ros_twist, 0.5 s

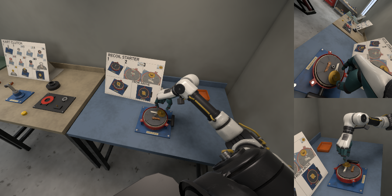R 437 -345 121, 0 0 -100, 73 68 0, 24, tips 15 20 124, 15 74 126, 6 44 74, -10 40 66, -21 39 60. Base. Camera 62 -43 690, 61 -33 -72, -47 -88 0

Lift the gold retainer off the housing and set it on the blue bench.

twist: {linear: {x: 0.002, y: 0.000, z: -0.003}, angular: {x: 0.00, y: 0.00, z: 0.00}}
gripper: {position: 0.024}
thumb: {thumb_x: 0.000, thumb_y: 0.000, thumb_z: 0.000}
index: {index_x: 0.000, index_y: 0.000, index_z: 0.000}
middle: {middle_x: 0.000, middle_y: 0.000, middle_z: 0.000}
ring: {ring_x: 0.000, ring_y: 0.000, ring_z: 0.000}
little: {little_x: 0.000, little_y: 0.000, little_z: 0.000}
cmd_vel: {linear: {x: 0.000, y: 0.000}, angular: {z: 0.000}}
